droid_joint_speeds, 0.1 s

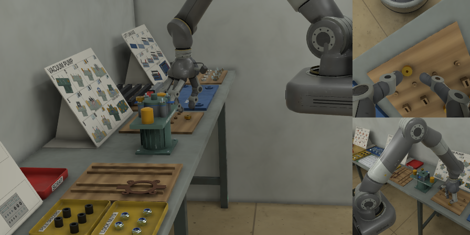R joints 16 35 4 105 -15 46 -91, 584 -120 66, 0 0 -100, 37 93 0, 32, tips 0 -29 175, 30 125 157, 0 27 178, -30 125 157. Torso joints 723. Base. Camera -160 1557 541, 41 -87 -27, -91 -41 -6

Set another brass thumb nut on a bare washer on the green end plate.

[0.10, 0.04, 0.07, -0.02, 0.02, -0.01, -0.22, 0.79, 0.000, 0.000, 0.000, 0.000, 0.000, 0.000, 0.000, 0.000, 0.000, 0.000, 0.000, 0.000, 0.000, 0.000, 0.000, 0.00]
